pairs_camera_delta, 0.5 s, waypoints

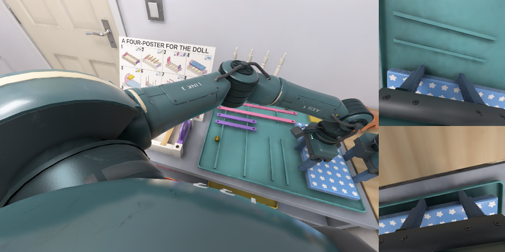R 531 140 493, 2 66 75, -29 72 -63, 70. L 388 109 520, -1 66 75, 29 -72 63, 71. Base. Head 46 49. Camera 496, 0 -66 -75

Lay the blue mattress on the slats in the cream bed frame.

R: position x=-10 y=-25 z=-42 rotation rx=+0.5 ry=-2.0 rz=-1.0 grip=-1 | L: position x=-1 y=-19 z=-48 rotation rx=+0.1 ry=-0.3 rz=-1.9 | base forward=+0 left=+0 turn_left=+0.0 | head pan=-0.1 tilt=+0.0
